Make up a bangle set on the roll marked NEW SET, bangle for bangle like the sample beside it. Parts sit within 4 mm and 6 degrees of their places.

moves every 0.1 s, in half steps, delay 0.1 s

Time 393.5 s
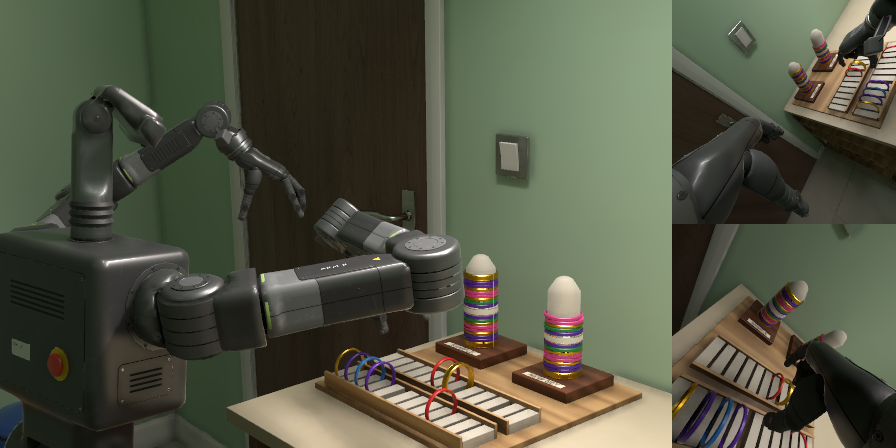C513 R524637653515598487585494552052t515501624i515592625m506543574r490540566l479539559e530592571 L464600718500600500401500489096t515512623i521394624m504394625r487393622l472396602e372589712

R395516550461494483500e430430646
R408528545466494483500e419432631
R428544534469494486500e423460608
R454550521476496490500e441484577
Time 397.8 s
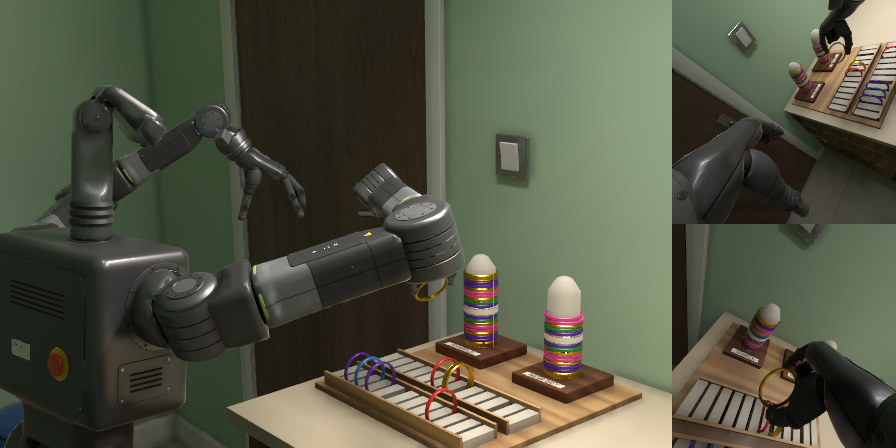C513 R542621658501599510590494544042t515508624i515586626m506545563r490542556l478541551e528579565 L464600718500600500401500489096t515512623i521394624m504394625r487393622l472396602e372589712

R612466479535508515500
R612470479535508515500
R611472481535508515500
R613480481535510515500
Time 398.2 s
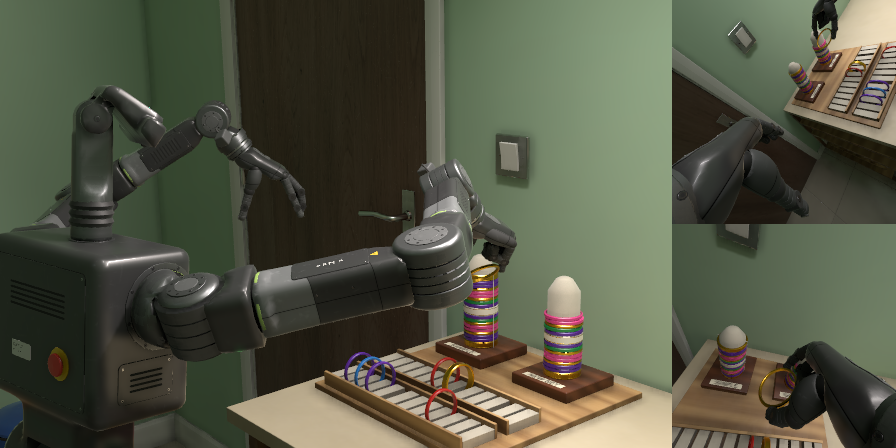C513 R565615656491594533593495537042t515508624i515586626m506545563r490542556l478541551e529585554 L464600717500600500401500489096t515512623i521394624m504394625r487393622l472396602e372589712

R611486481535510515500e504522495
R606496481533508514500e504520506
R595502482529508513500
R575504487526508511500
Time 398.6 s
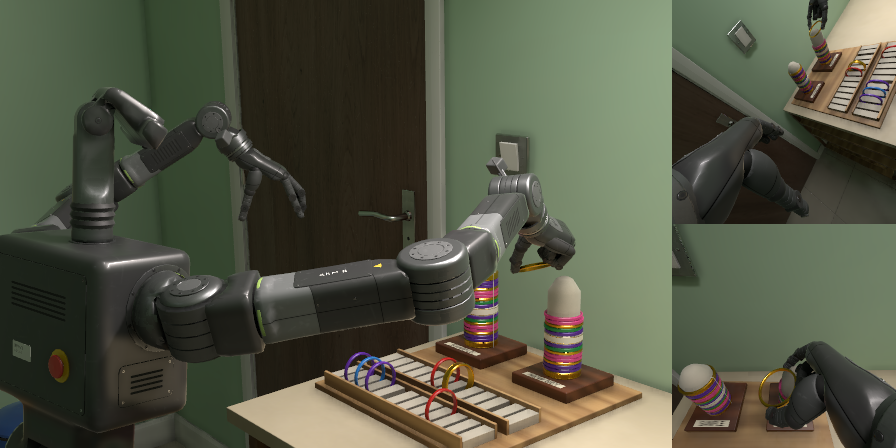C513 R588613653484582555595499531042t515508624i515586626m506545563r490542556l478541551e530590552 L464600718500600500401500489096t515512623i521394624m504394625r487393622l472396602e372590712

R556508492518506508500
R534504497512504503500
R513502499
R500498500503500499500
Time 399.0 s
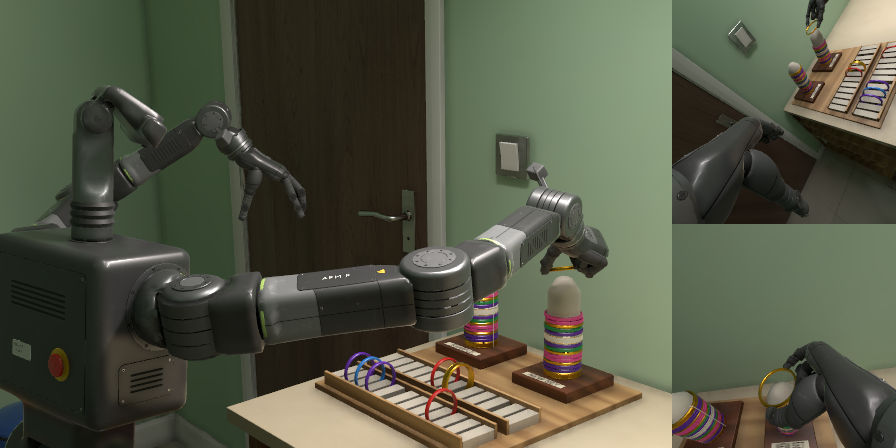C513 R599614652482574564596500527042t515508624i515586626m506545563r490542556l478541551e531593556 L464600717500600500401500489096t515512623i521394624m504394625r487393622l472396602e372589712

hold
hold
hold
Rt502513499r500501499l500501500
R494496499
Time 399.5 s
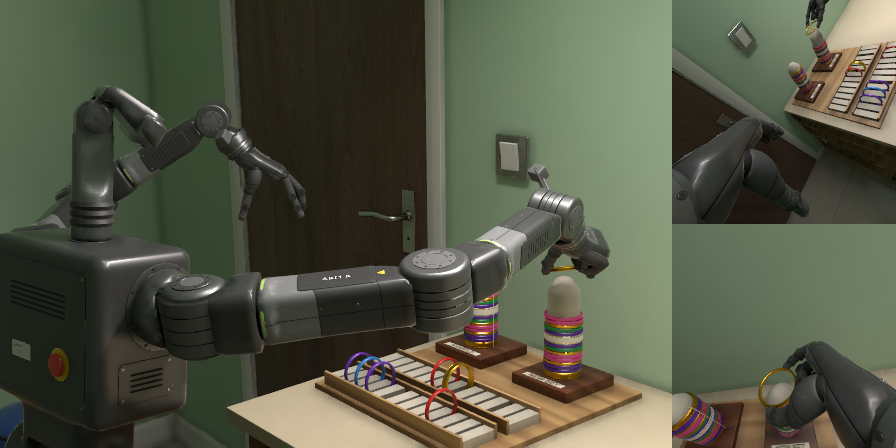C513 R599614652482574565596500527042t515508624i515586626m506545563r490542556l478541551e531594556 L464600717500600500401500489096t515512623i521394624m504394625r487393622l472396602e372589712

R493496501
R493496501
hold
hold
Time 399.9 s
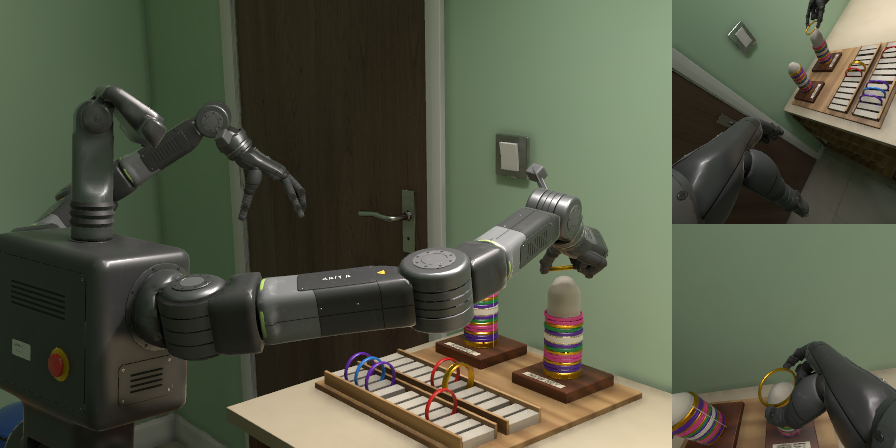C513 R598614652482574565596500527042t516509624i515586626m506545563r490543556l478542551e531594556 L464600717500600500401500489096t515512623i521394624m504394625r487393622l472396602e372589712

hold
R497512497503500499500
R499528493505500498500
R499538493505500498500
R497534497506498501500
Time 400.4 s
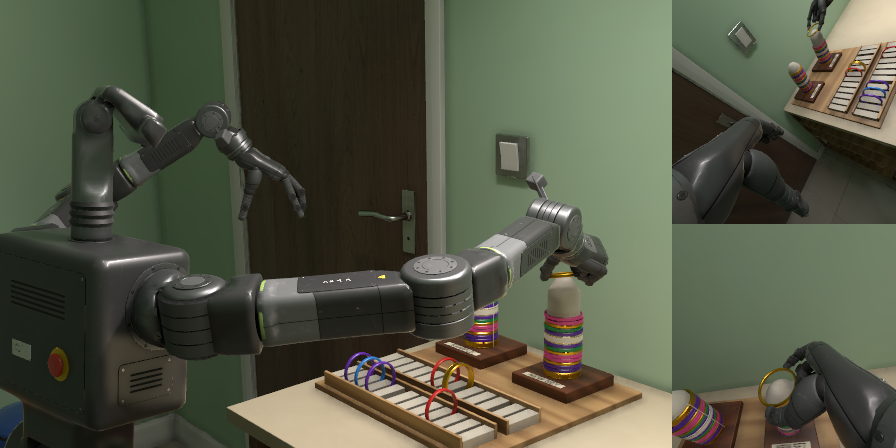C513 R598618651482573566596498527042t516509624i515586626m506545563r490543556l478542551e531595554 L464600717500600500401500489096t515512623i521394624m504394625r487393622l472396602e372589712

R498528495515498505500
R500522491527500507500
R500520491534500508500t499512499
R499524493532500507500
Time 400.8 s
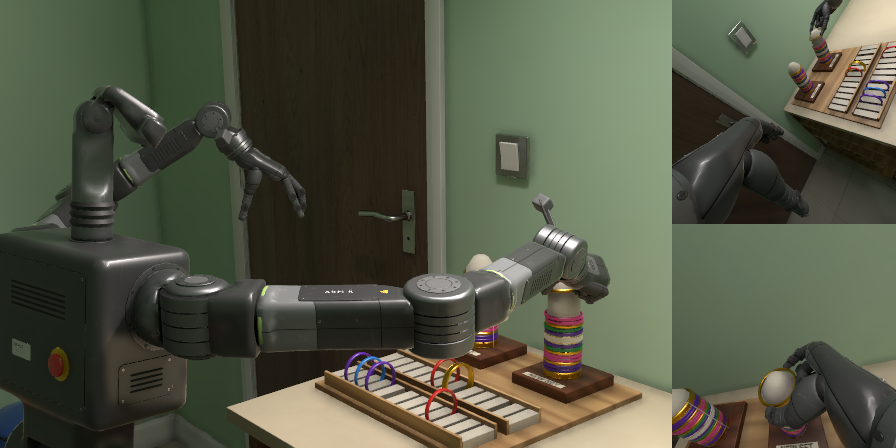C513 R598624651479563575596498528042t516509624i515586626m506545563r490543556l478542551e531601551 L464600718500600500401500489096t515512623i521394624m504394625r487393622l472396602e372589712

R497530497522500505500
R496532498
R496530498
R498524499t501509500i500490500
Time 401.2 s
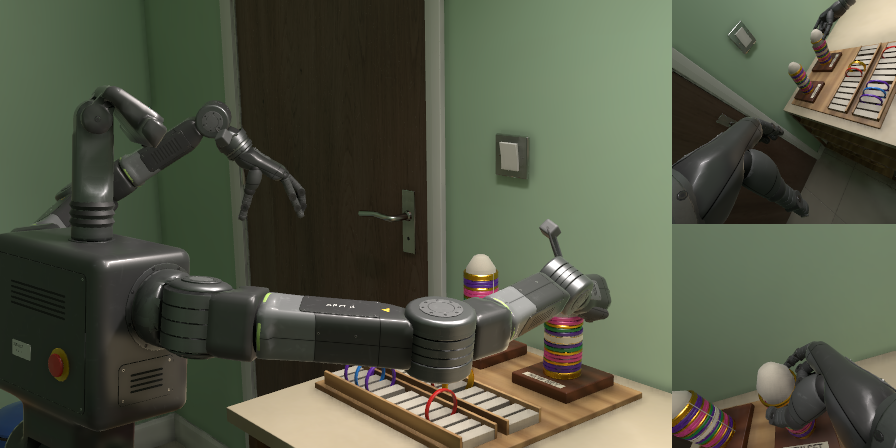C513 R598630650478552582596498528042t515509624i515586626m506545563r490543556l478542551e530608548 L464600718500600500401500489096t515512623i521394624m504394625r487393622l472396602e372589712

R497518501t500503500i500497500
R496510498t500499500i500501500
R496502500t500499500i500501500
Rt500498500i500502500
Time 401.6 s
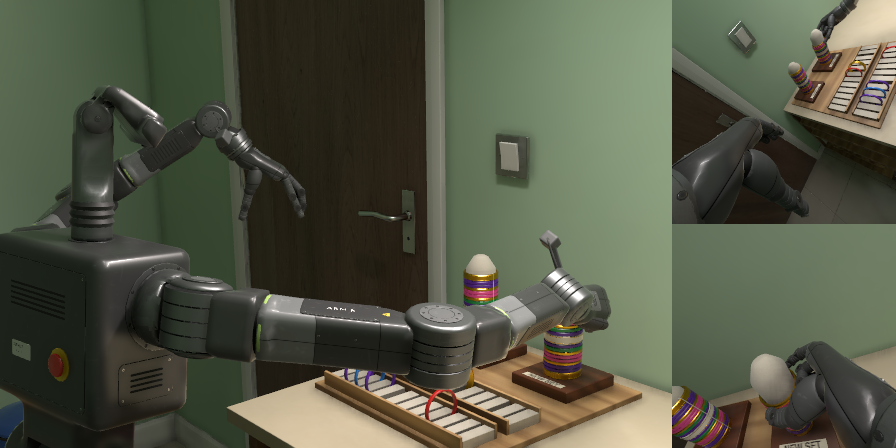C513 R598634650478552582596498528044t515507624i515587626m506545563r490543556l478542551e530611548 L464600717500600500401500489096t515512623i521394624m504394625r487393622l472396602e372589712

Rt500498500i500502500
Rt500494500i500505500m500500502r500499501l500499501
Rt500495500i500504500m500499506r500499502l501497503
R498496499i500502500r500498506l501498506
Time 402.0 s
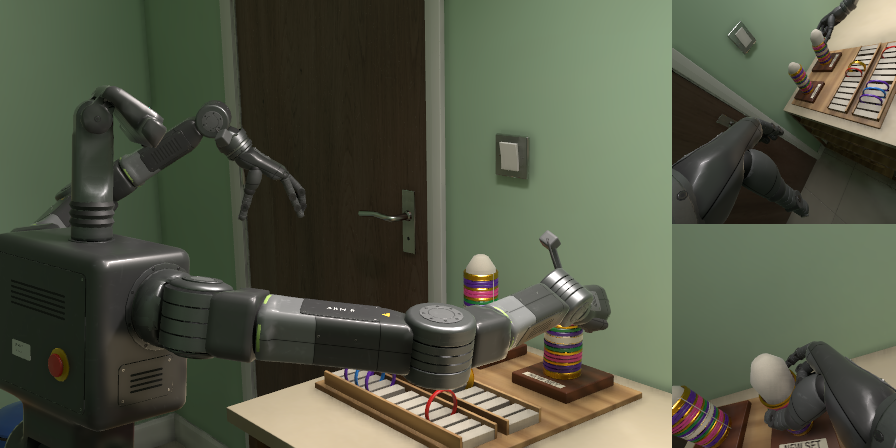C513 R598634650478552582596498528050t515503624i515591626m506544564r490542556l478541551e530611548 L464600717500600500401500489096t515512623i521394624m504394625r487393622l472396602e372589712

R500492489496500498500m500500506r500499504l501499504
R505484469493500497500m500500506
R505476448485498494500r500498503l500500502
R502472431476496490500r500498503
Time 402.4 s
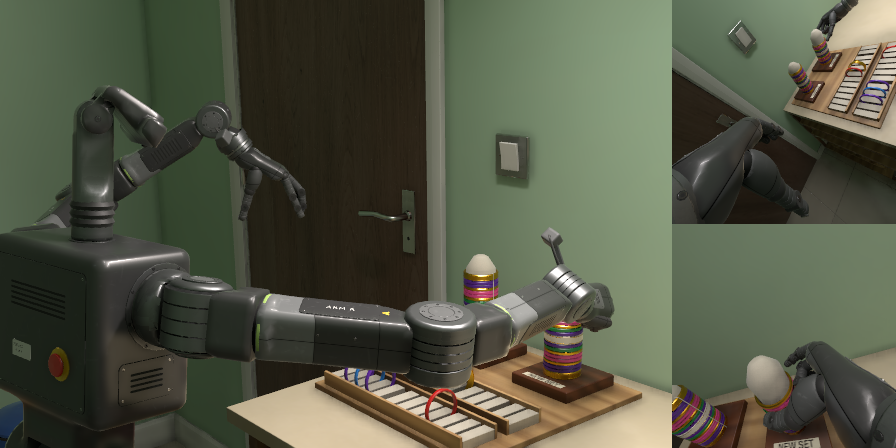C513 R599633646478556580596497528052t515501624i515592626m506544572r490541561l478540556e530609546 L464600718500600500401500489096t515512623i521394624m504394625r487393622l472396602e372589712

R482476427468494484500r500499503
R456488431464494482500l501500502
R432500446463492484500r500501502
R417504464463492484500
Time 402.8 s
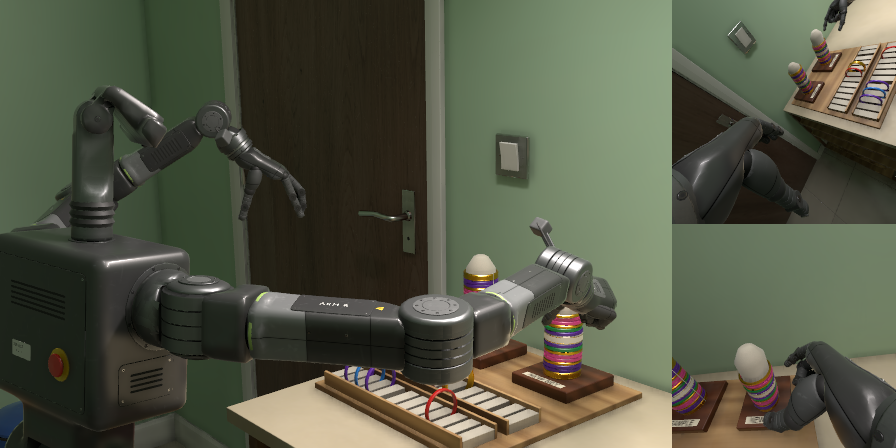C513 R595631632483574565594494532052t515501624i515592626m506544574r490539564l479540558e528604535 L464600717500600500401500489096t515512623i521394624m504394625r487393622l472396602e372589712

R409504484463492484500
R402506501461492483500
R402504514463494484500e500484500
R403504523463494484500e507482518
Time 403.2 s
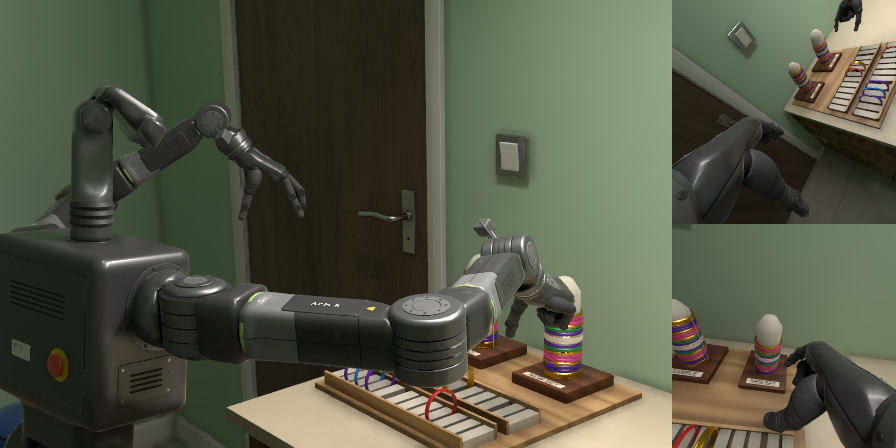C513 R577633628490590543592492539052t515501624i515592626m506544574r490540566l479540559e525600526 L464600717500600500401500489096t515512623i521394624m504394625r487393622l472396602e372589712

R404502530463492484500
R403504532461492483500
R402504534461492483500
R404504535463494484500
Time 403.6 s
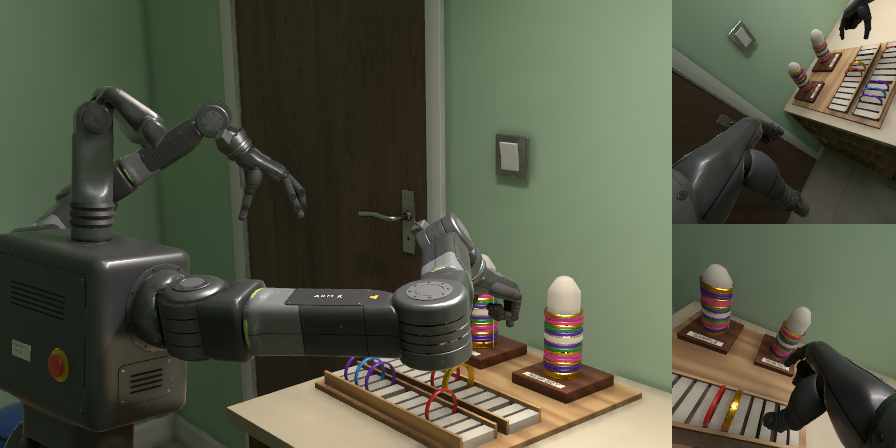C513 R558634632500598519589491545052t515501624i515592626m506544574r490540566l479540559e527597531 L464600717500600500401500489096t515512623i521394624m504394625r487393622l472396602e372589712

R404504535463494484500
R402504534463492484500
R403506532463492484500
R403510532461492485500e501470618
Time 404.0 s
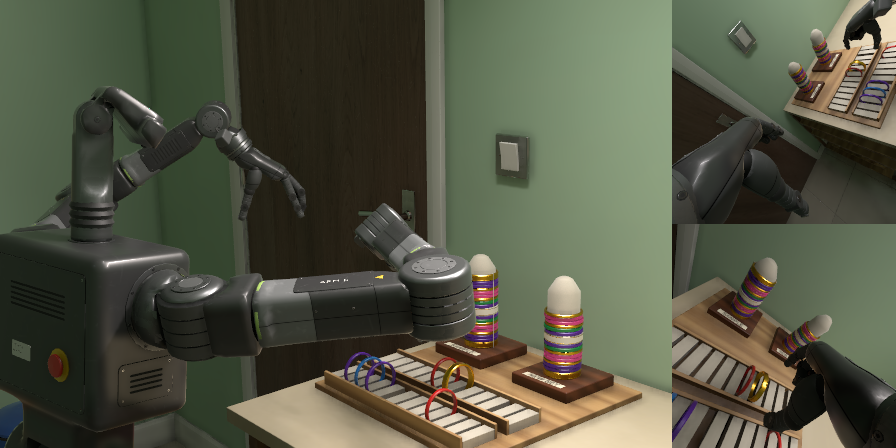C513 R540636638512599494586493551052t515501624i515592626m506544574r490540566l479540559e530594548 L464600718500600500401500489096t515512623i521394624m504394625r487393622l472396602e372589712

R403512532461494483500e493472626
R406520531463494484500e482468627
R414532528463494484500e470460624
R433544523467494486500e459454615
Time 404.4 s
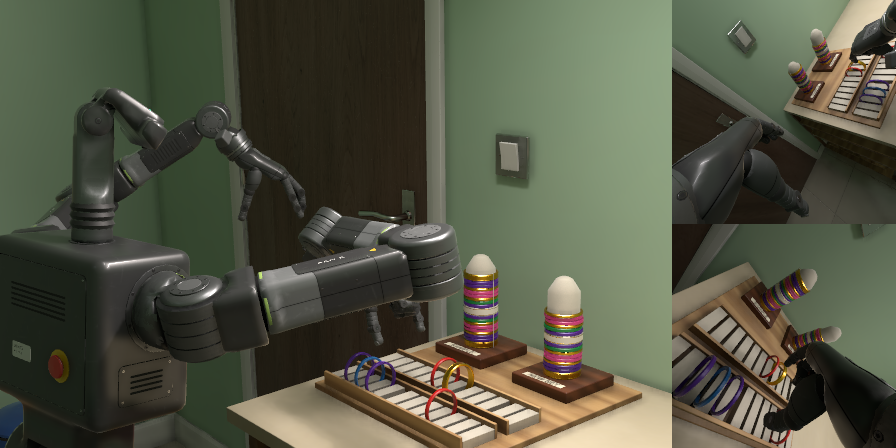C513 R521639643524592470583497556052t515501624i515592626m506544574r490540566l479540559e529588572 L464600718500600500401500489096t515512623i521394624m504394625r487393622l472396602e372590712

R457550514474496489500e463464586
R478546506483498493500e473480556
R494530499493498497500e483486530
hold
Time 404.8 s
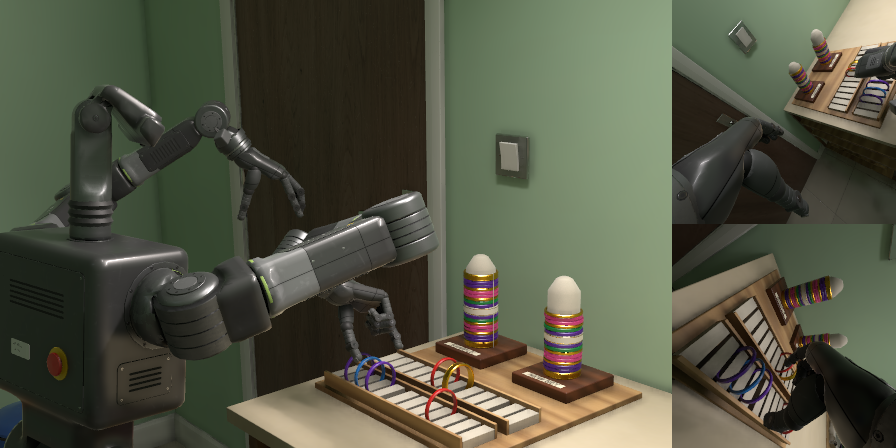C513 R514648645532584456581499558052t515501624i515592626m506544574r490540566l479540559e521581590 L464600718501600500401500489096t515512623i521394624m504394625r487393622l472396602e372589712

hold
hold
hold
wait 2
R502498496
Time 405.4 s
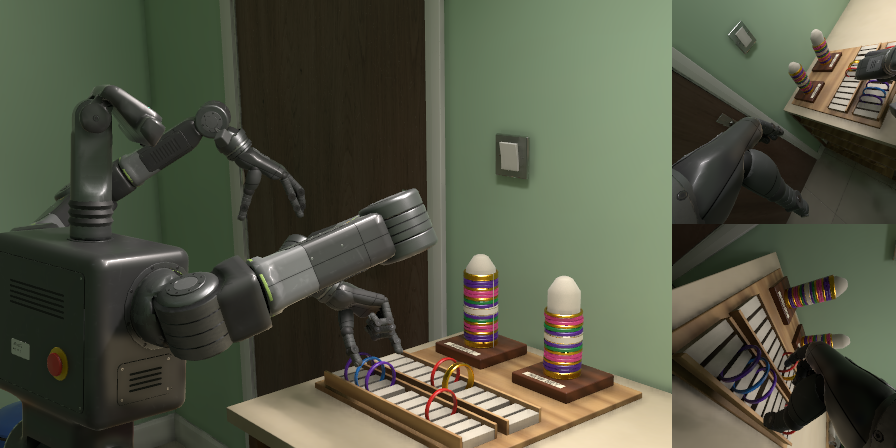C513 R514650645532584456581500559052t515501624i515592626m506544574r490540566l479540559e521580591 L464600718500600500401500489096t515512623i521394624m504394625r487393622l472396602e372589712

hold
hold
hold
R501522498
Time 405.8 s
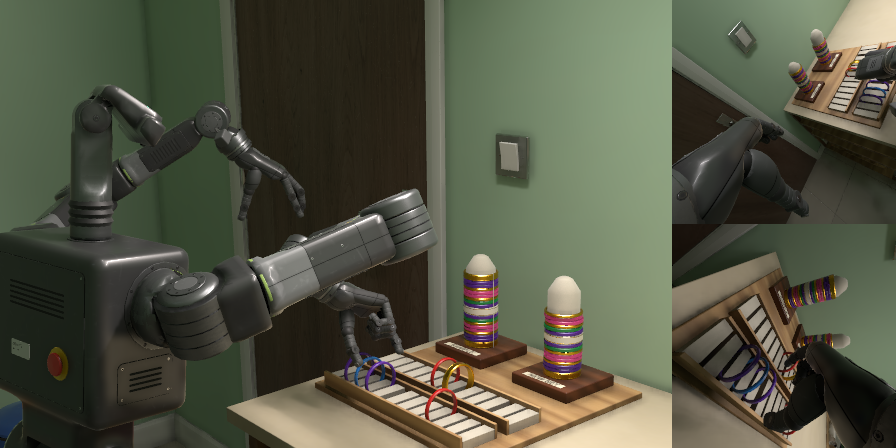C513 R514650645532584456581500559052t515501624i515592626m506544574r490540566l479540559e521580591 L464600718500600500401500489096t515512623i521394624m504394625r487393622l472396602e372589712

R501544498t500503500i500498500
R499550497t500509500i500493500
R498538499t500513500i500489500
R498524499t500506500i500495500
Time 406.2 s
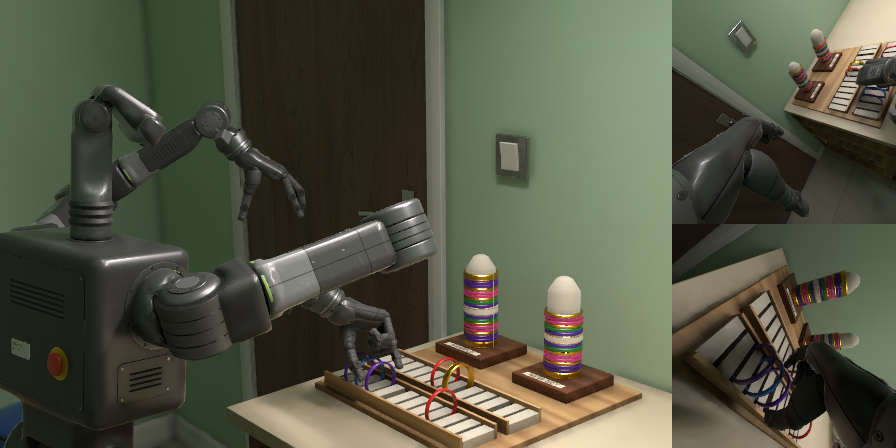C513 R514658645532584456581500559044t515507624i515587626m506544574r490540566l479540559e521584593 L464600718500600500401500489096t515512623i521394624m504394625r487393622l472396602e372589712

R499512497t500503500i500497500
Rt503509500i501493500m500500497r500501498l500500498
Rt503512500i501489500r500500497
Rt502512500m500500497r500500497l501500497
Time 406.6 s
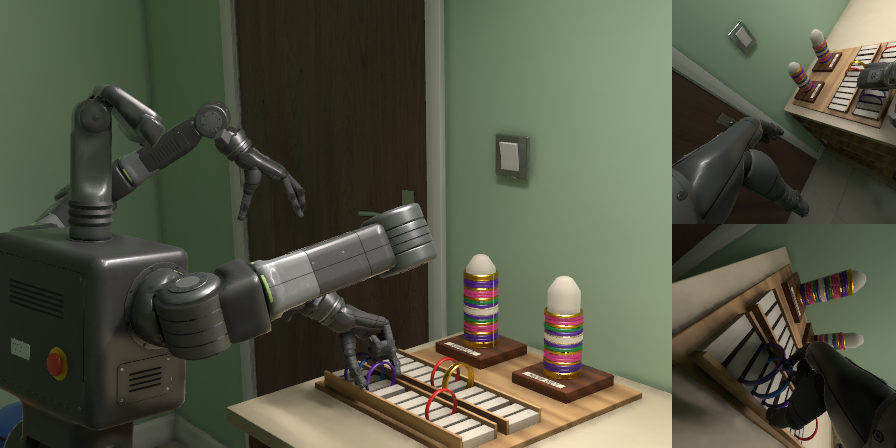C513 R514660645532584456581500559042t515508624i515586625m506544572r490540564l479540558e521586594 L464600718500600500401500489096t515512623i521394624m504394625r487393622l472396602e372589712

Rt501512500i501488500m500500497r500500497
Rm500500497r500500497l501501498
R499488497m500500497r500500497l500500498
R499470497m500500497r500500497l500500498
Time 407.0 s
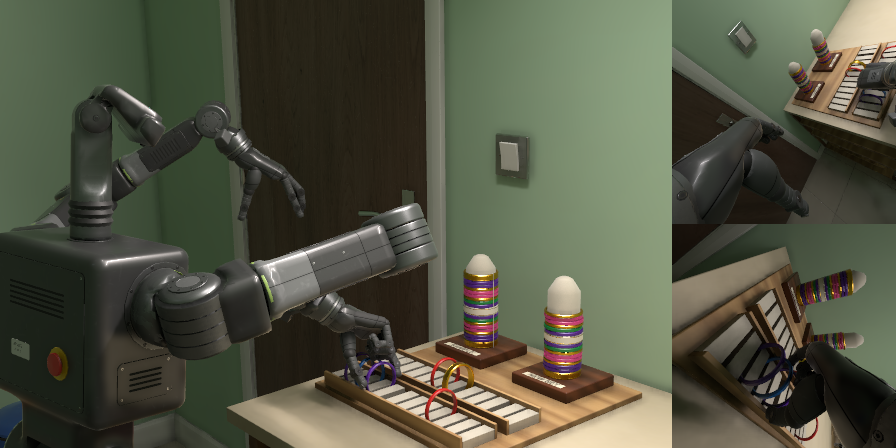C513 R514660645532584456581500559041t515509625i515586626m506544568r490540561l479540555e521586593 L464600718500600500401500489096t515512623i521394624m504394625r487393622l472396602e372589712

R501446498506502502500
R502426496515504506500t500512499m500500497r500501498l500501498
R511412496523506512500
R527404494529508515500
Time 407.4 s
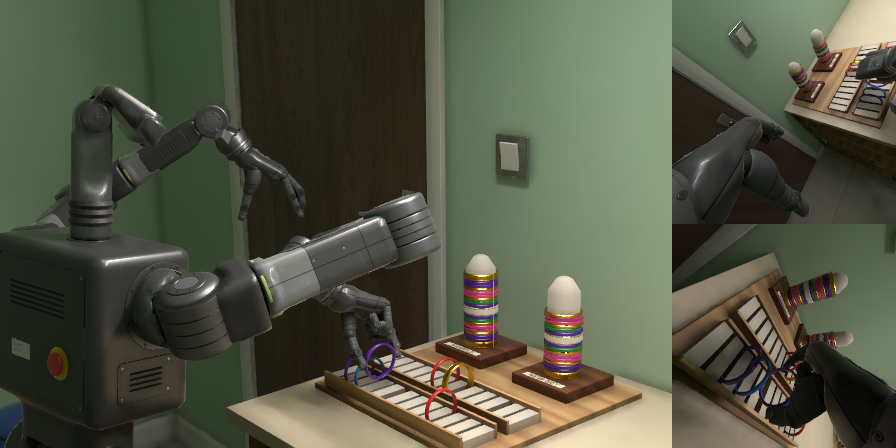C513 R514649645529588461582499557041t515509625i515586626m507544565r490540558l479541553e522581589 L464600718500600500401500489096t515512623i521394624m504394625r487393622l472396602e372589712

R547408497532508516500m500501498r500501498l500501498
R565418496535508515500
R581434498535510515500
R591444500535510515500t501511499r499502499
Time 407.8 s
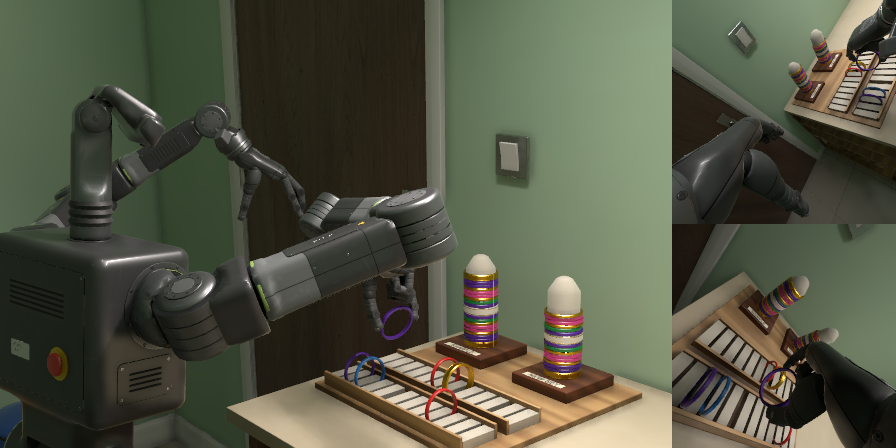C513 R524632646517597481585496552041t515510624i515586626m507545563r490541556l478542551e526576572 L464600718501600500401500489096t515512623i521394624m504394625r487393622l472396602e372589712

R596454500534508517500
R596460500535508515500
R598464499535508515500
R598464501535508515500
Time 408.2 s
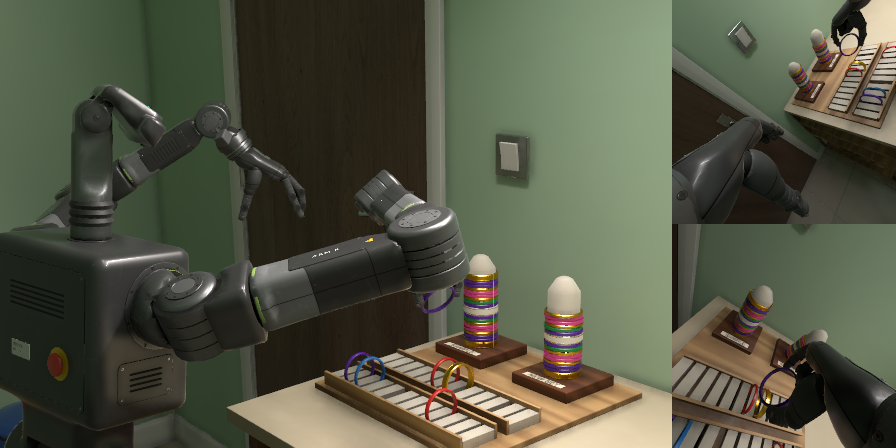C513 R543623647504600504589495545040t515510624i515586626m507545562r490543555l478542551e528580556 L464600718500600500401500489096t515512623i521394624m504394625r487393622l472396602e372589712

R596464500535508515500
R596466500535510515500
R600470502535510515500
R600474502535510515500
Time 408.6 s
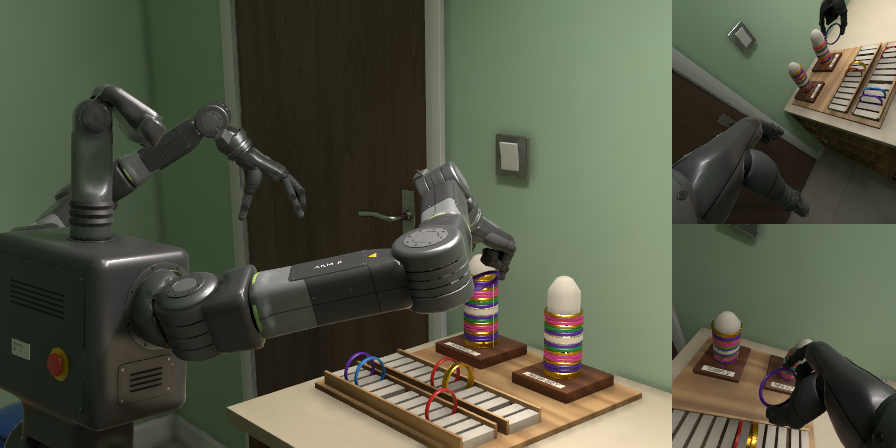C513 R563616649493596527592495538040t515510624i515586626m507545562r490543555l478542551e529584549 L464600718500600500401500489096t515512623i521394624m504394625r487393622l472396602e372589712

R600482502535510515500
R599488504535508515500
R594494504534508513500
R585502504530508511500
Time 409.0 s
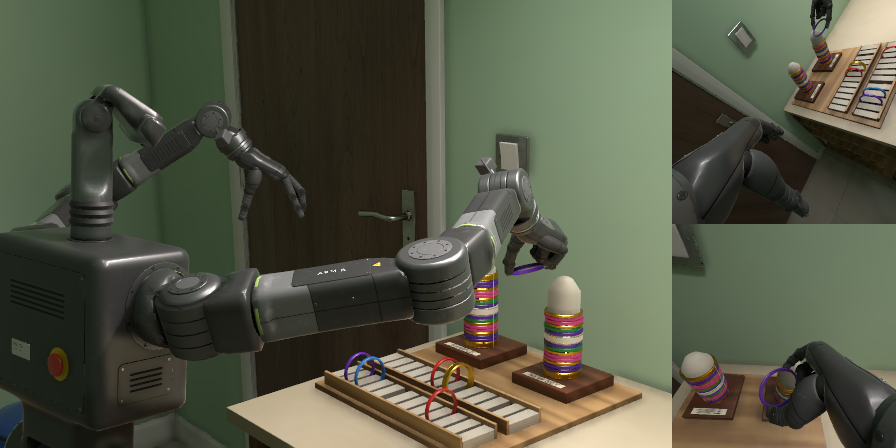C513 R584613650485585550595498532040t515510624i515586626m507545562r490543555l478542550e530588550 L464600717500600500401500489096t515512623i521394624m504394625r487393622l472396602e372589712

R568506503524508510500
R549506504518506508500
R530504502514504504500
R513500501
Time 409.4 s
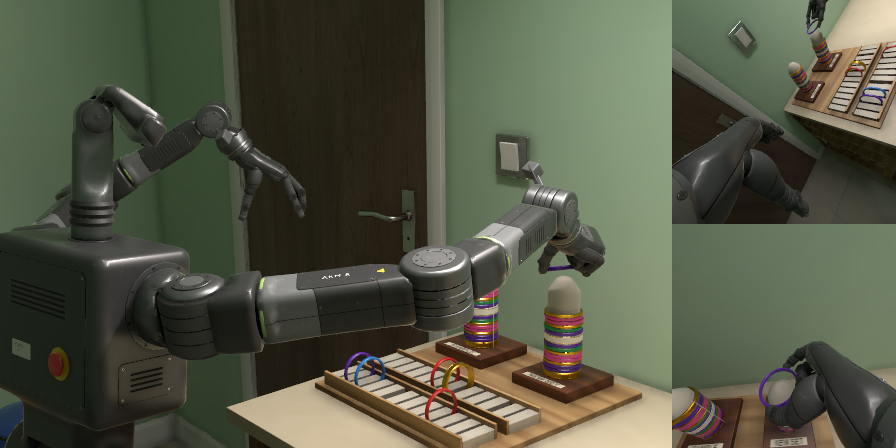C513 R598614651482575563596500528040t515510624i515585626m507545562r490543555l478542550e531593555 L464600717500600500401500489096t515512623i521394624m504394625r487393622l472396602e372589712

hold
R496496500500500500500
hold
R496500500
R496512500501500498500
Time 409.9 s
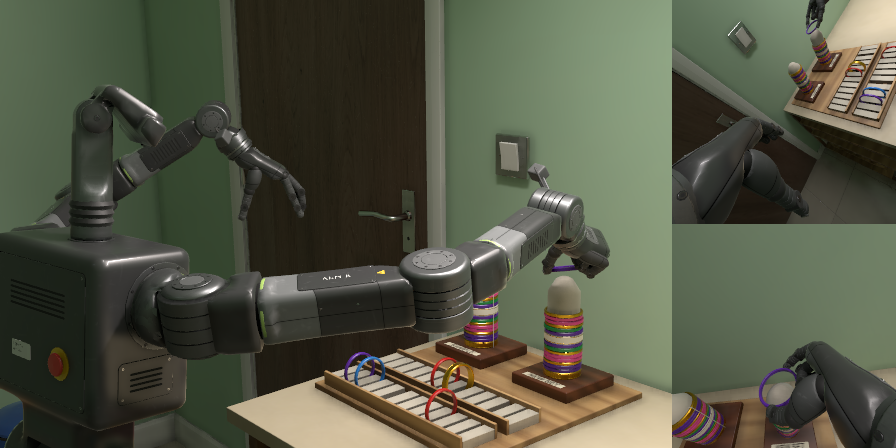C513 R599614652482574564596500527039t515511624i515585626m507545562r490543555l478542550e531594556 L464600717500600500401500489096t515512623i521394624m504394625r487393622l472396602e372589712

R496528500502498496500e500508491
R496536498503498497500
R499534497506500501500
R499528493517500505500
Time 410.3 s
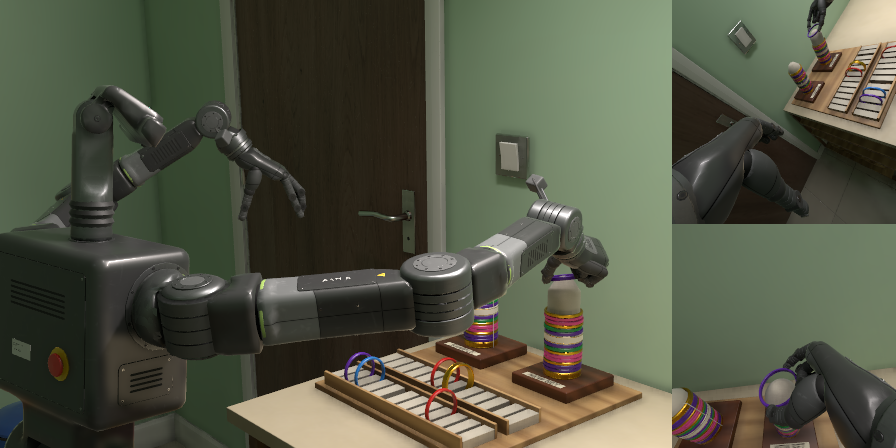C513 R598619652482574565596498528039t515511624i515585626m507545562r490543555l478542550e531595555 L464600718500600500401500489096t515512623i521394624m504394625r487393622l472396602e372589712

R500522491527500507500
R500520489532500507500
R499524493532500507500
R498532495519500506500
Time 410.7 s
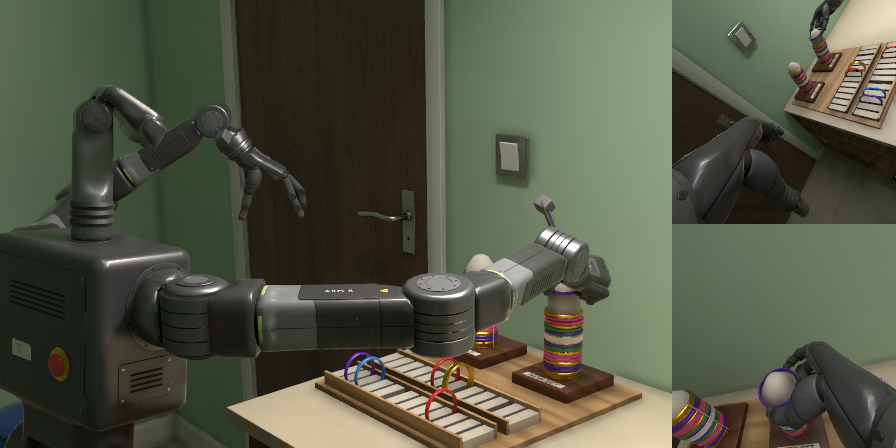C513 R599624651479562576596498528039t515510624i515585626m507545562r490543555l478542550e531602550 L464600717500600500401500489096t515512623i521394624m504394625r487393622l472396602e372589712

R499536497t500508500i500492500
R498530499502500501500t500503500i500497500
R498520499t499500500i500501500
R496508498t499500500i500501500
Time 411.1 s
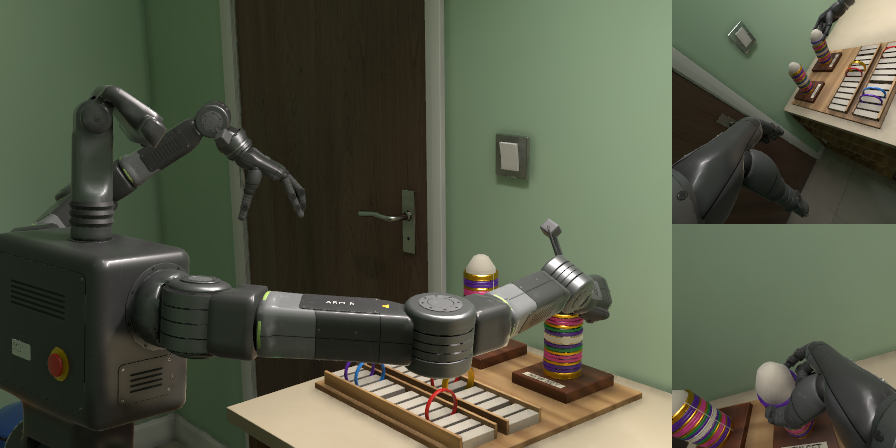C513 R599631651477554581596499528041t516509624i515585626m507545562r490543555l478542550e530608549 L464600718500600500401500489096t515512623i521394624m504394625r487393622l472396602e372589712

Rt499499500i500501500
Rt500499500i500502500
Rt500494500i500506500m500500502r500499501l500499501
Rt499493500i500506500m500499506r500499502l501497503
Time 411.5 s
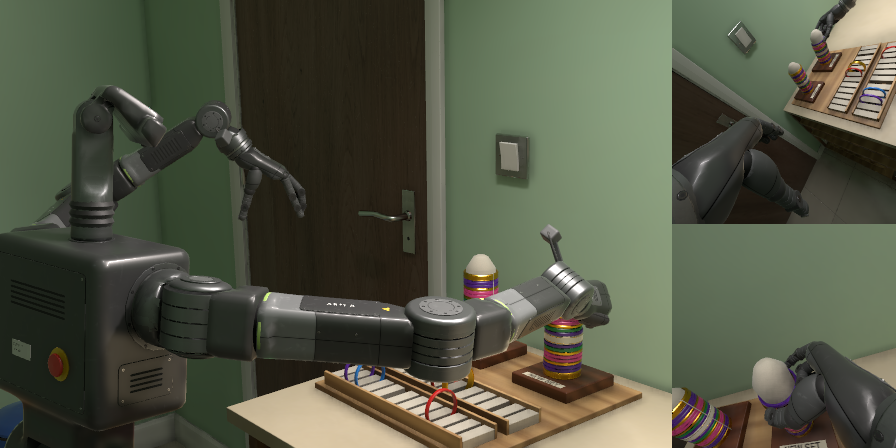C513 R599633650477554581596499528045t516507624i515588626m507545562r490543555l478542550e530608549 L464600717500600500401500489096t515512623i521394624m504394625r487393622l472396602e372589712

R497496501t499495500i500503500m500498507r500498506l500499504
R499494497i500499500m500499507r500499504l500499503
R502488481497500497500m500500506r500497504l501499505
R505480459492500494500t500501500r500498504l501499504
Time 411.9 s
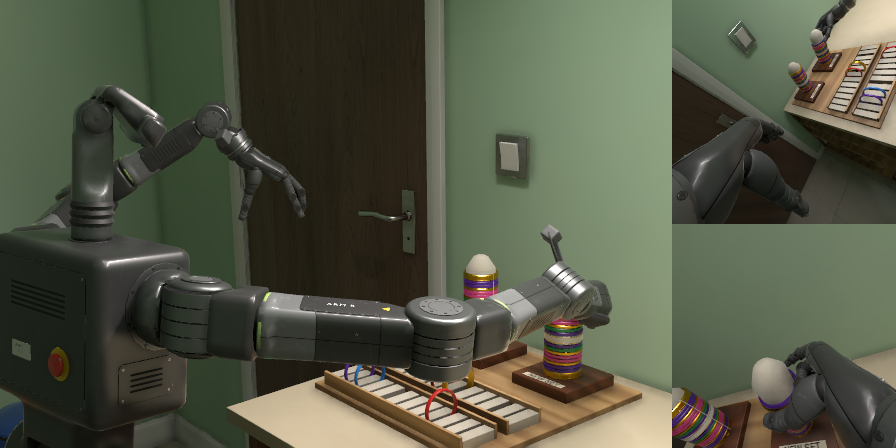C513 R599633650477554581596499528052t515501624i515593626m506543570r490541560l478540554e530608549 L464600717500600500401500489096t515512623i521394624m504394625r487393622l472396602e372589712

R502474435482498492500l501500504
R490472424472494488500
R462482422465492485500r500501501
R432496436464492482500r500501501
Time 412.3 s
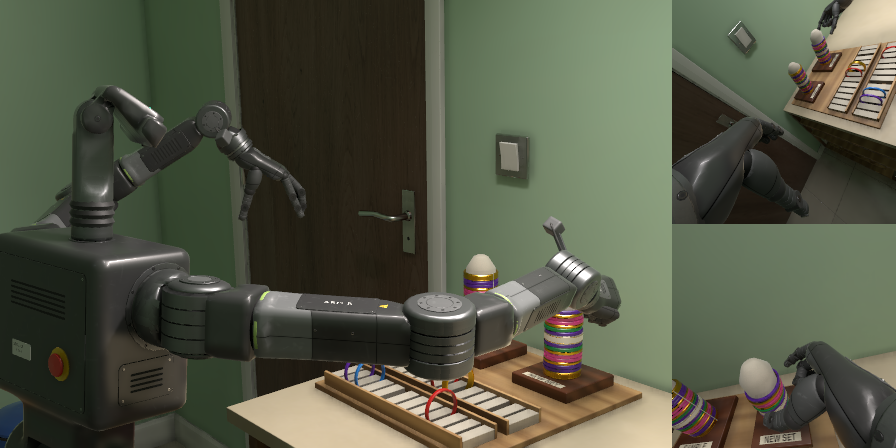C513 R600629639480564574596496529051t515502624i515592626m506543574r490539564l479539559e529604541 L464600717500600500401500489096t515512623i521394624m504394625r487393622l472396602e372589712

R409504458462494481500r500501501
R398508484463494484500
R391508509461492485500
R390508526461492485500
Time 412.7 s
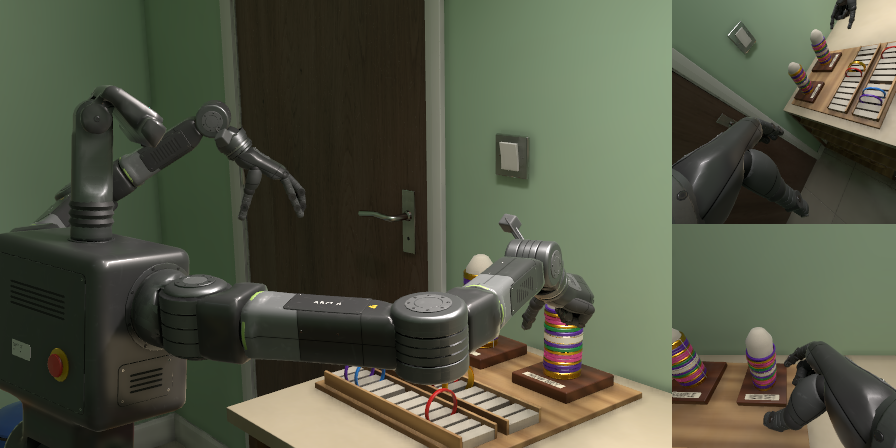C513 R584630628486583555594493535051t515502624i515592626m506543574r490540565l479539559e525600527 L464600717500600500401500489096t515512623i521394624m504394625r487393622l472396602e372589712

R394504539463492484500e510482526
R393504545464492482500
R397504547461492483500
R396504549461492483500
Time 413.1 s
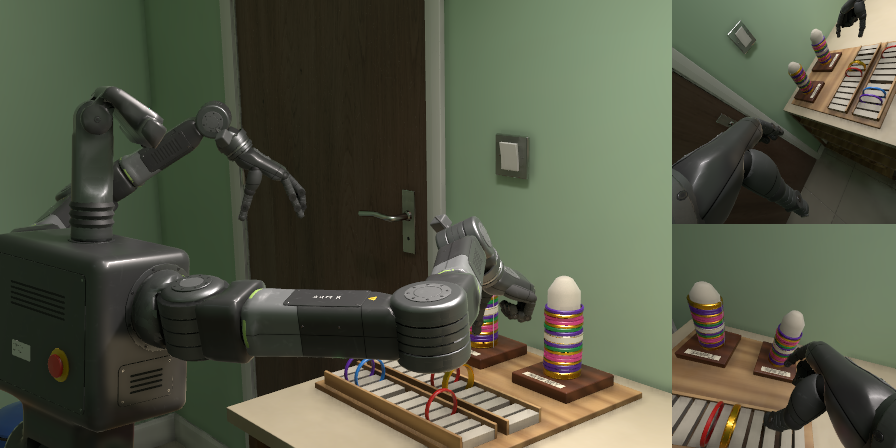C513 R563633634495595531591492541051t515502624i515592626m506543574r490540566l479539559e527597531 L464600718500600500401500489096t515512623i521394624m504394625r487393622l472396602e372590712

R396506549463492484500
R394508548463492484500
R394506548461492483500e508468617
R394506548461494483500e498464630
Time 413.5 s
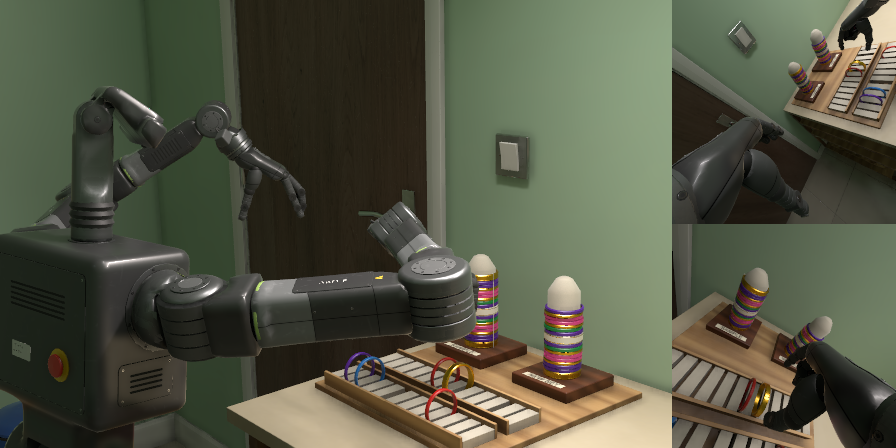C513 R543635642506600506587492548051t515502624i515592626m506543574r490540566l479539559e530593548 L464600718500600500401500489096t515512623i521394624m504394625r487393622l472396602e372589712

R395508546461494483500e486464638
R395512546463494484500
R399518546463492484500e458466641
R403528543463492484500e442454638
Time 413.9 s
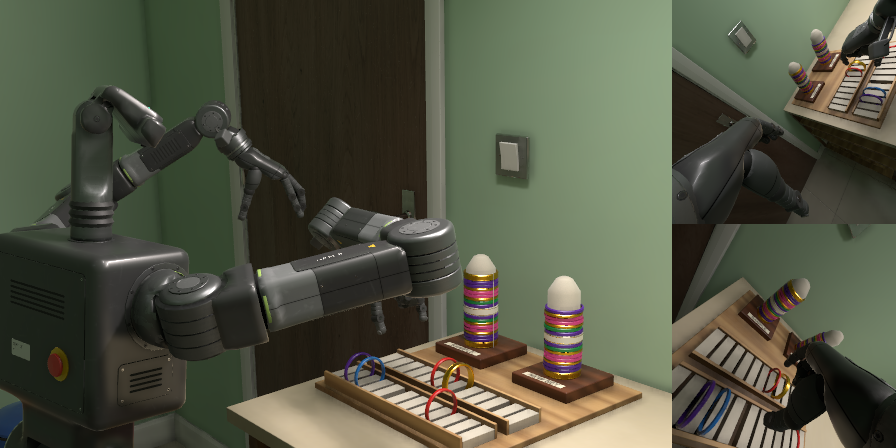C513 R523637650518596480584495553051t515502624i515592626m506543574r490540566l479539559e528586575 L464600718500600500401500489096t515512623i521394624m504394625r487393622l472396602e372589712

R419540535467494486500e433454624
R441550525472496488500e437470599
R468548512482496492500e459494563
R488538503489498495500e481508533
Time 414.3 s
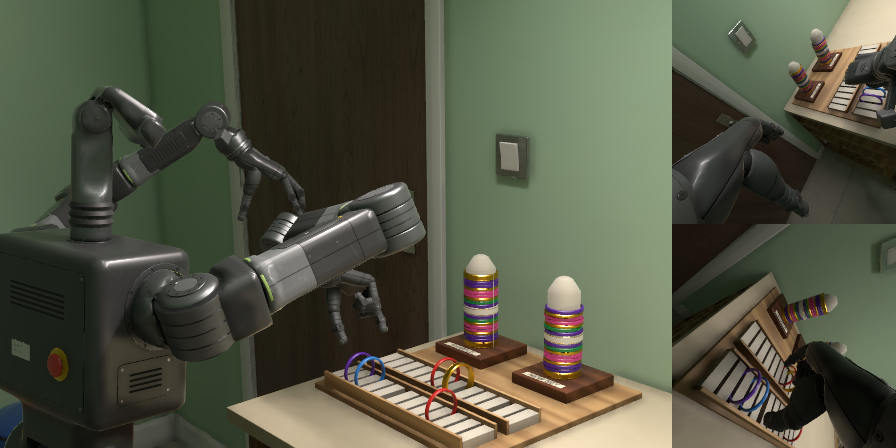C513 R506644657529587459582499558051t515502624i515592626m506543574r490540566l479539559e515578600 L463600718500600500401500489096t515512623i521394624m504394625r487393622l472396602e372589712

R497524497
R501506498
hold
hold
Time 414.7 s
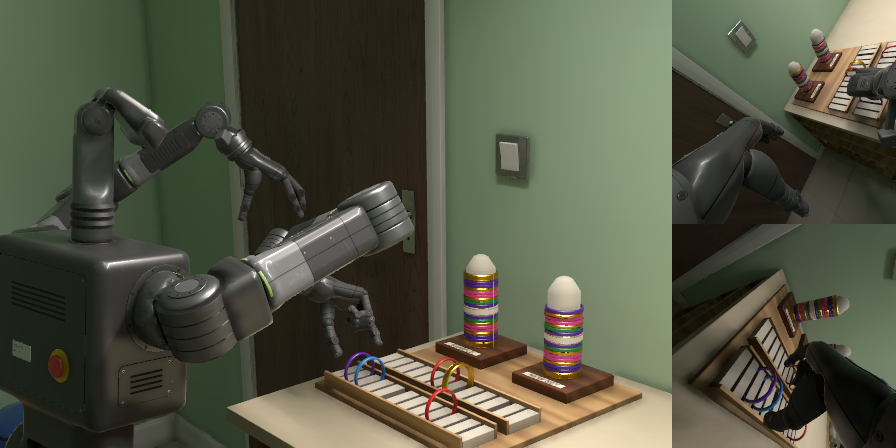C513 R505650658532584455581500558051t515502624i515592626m506543574r490540566l479539559e513579605 L464600718500600500401500489096t515512623i521394624m504394625r487393622l472396602e372590712

hold
R499522497
R499544497t500503500i500499500
R499550497t500508500i500493500
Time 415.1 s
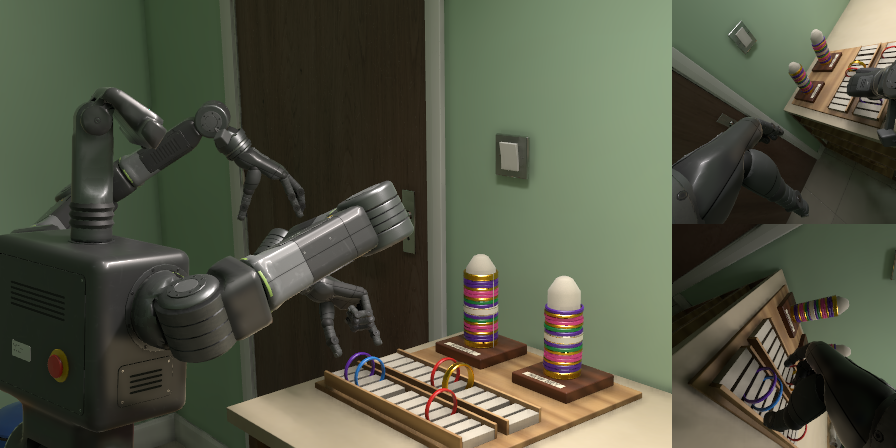C513 R505651658532584456581500558051t515502624i515592626m506543574r490540566l479539559e513580605 L463600718501600500401501489096t515512623i521394624m504394625r487393622l472396602e372590712

R501538498t500512500i500490500
R499524497i500490500
R499512497t500499500i500501500
Rt502505500i500497500
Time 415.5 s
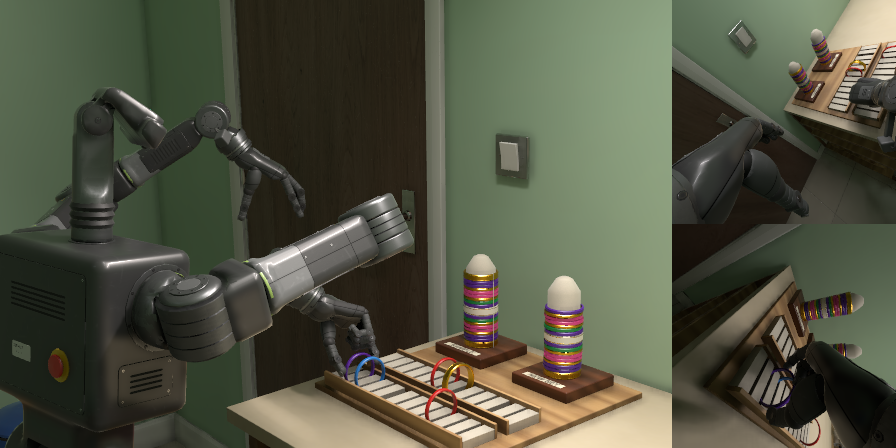C513 R505659658531584455581501558041t513508624i515586626m506543574r490540566l479539559e513585607 L464600718500600500401500489096t515512623i521394624m504394625r487393622l472396602e372590712

Rt503510500i501492500m500500497r500500497l500500497
Rt503513500i501489500
Rt502512500m500500497r500500497l501500497
Ri501489500m500500497r500500497l501501498
